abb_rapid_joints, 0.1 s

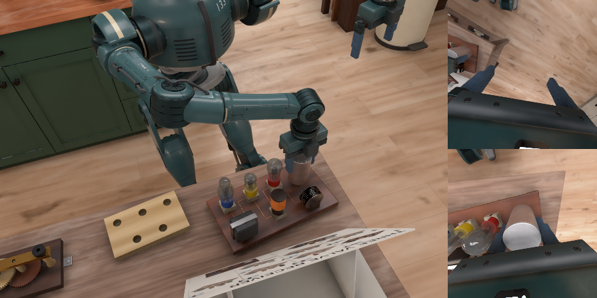R joints 96 1 -107 73 -79 76 -102, 481 48 84, 0 0 -100, 15 99 0, 56. L joints 120 64 -96 103 -72 107 -139, 412 328 295, 0 0 -100, 0 100 0, 110. Torso joints 379. Base. Camera 922 -418 884, -57 31 -76, 55 83 -7
T_ROB_R: MoveAbsJ [96.0,1.4,-106.9,73.0,-79.2,76.1,-101.8], vmax, fine, tool0;
T_ROB_R: g_MoveTo 56.2;
T_ROB_L: MoveAbsJ [120.0,64.2,-96.3,103.0,-72.3,107.1,-139.3], vmax, fine, tool0;
T_ROB_L: g_MoveTo 110.0;
Set_torso [379.3];
Set_base [0.0,0.0,0.0];

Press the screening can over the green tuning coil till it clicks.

T_ROB_R: MoveAbsJ [95.9,1.1,-106.9,72.3,-79.0,76.7,-102.3], vmax, fine, tool0;
T_ROB_R: g_MoveTo 68.4;
T_ROB_L: MoveAbsJ [119.9,64.3,-96.3,103.1,-72.3,107.0,-139.3], vmax, fine, tool0;
